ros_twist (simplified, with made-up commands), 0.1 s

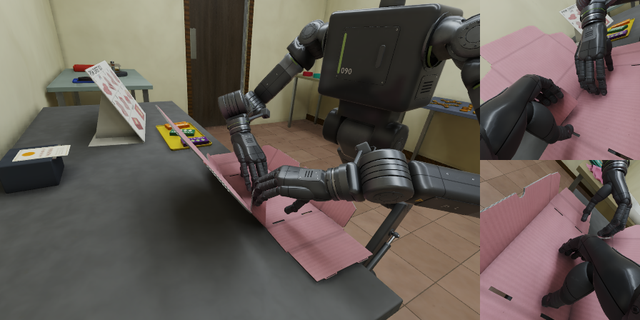R 390 -51 796, 1 1 -100, 7 100 1, 87, tips 15 -4 124, 21 97 126, 5 99 124, -12 99 121, -28 99 105. L 437 97 836, 8 -45 -89, -58 71 -40, 52, tips 15 -14 124, 22 -81 125, 4 -80 125, -12 -81 122, -28 -83 109. Base. Camera 764 412 1143, -52 -74 -43, -83 56 5

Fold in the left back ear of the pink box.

right_twist: {linear: {x: 0.003, y: -0.003, z: -0.002}, angular: {x: 0.00, y: 0.00, z: 0.00}}
right_gripper: {position: 0.086}
right_thumb: {thumb_x: 0.000, thumb_y: 0.000, thumb_z: 0.000}
right_index: {index_x: 0.000, index_y: 0.000, index_z: 0.000}
right_middle: {middle_x: 0.000, middle_y: 0.000, middle_z: 0.000}
right_ring: {ring_x: 0.000, ring_y: 0.000, ring_z: 0.000}
right_little: {little_x: 0.000, little_y: 0.000, little_z: 0.000}
left_twist: {linear: {x: -0.012, y: 0.058, z: 0.015}, angular: {x: -0.01, y: 0.01, z: -0.08}}
left_gripper: {position: 0.052}
left_thumb: {thumb_x: 0.000, thumb_y: 0.000, thumb_z: 0.000}
left_index: {index_x: -0.010, index_y: 0.000, index_z: 0.000}
left_middle: {middle_x: 0.000, middle_y: 0.000, middle_z: 0.000}
left_ring: {ring_x: 0.000, ring_y: 0.000, ring_z: 0.000}
left_little: {little_x: 0.000, little_y: 0.000, little_z: 0.000}
cmd_vel: {linear: {x: 0.000, y: 0.000}, angular: {z: 0.00}}
